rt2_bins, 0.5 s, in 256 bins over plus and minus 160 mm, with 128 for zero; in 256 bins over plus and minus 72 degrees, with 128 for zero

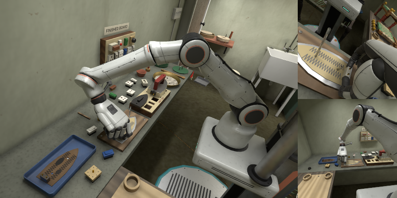R 537 234 20, -2 -1 -100, -100 6 2, 13, tips 25 42 154, 26 89 156, 9 64 89, -14 61 79, -31 59 72. Camera 256 733 642, 26 -79 -56, -89 -41 17

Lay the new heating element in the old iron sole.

0 128 128 131 128 128 128 224 126 110 134 127 145 135 128 128 128 128 128 128 128 128 128
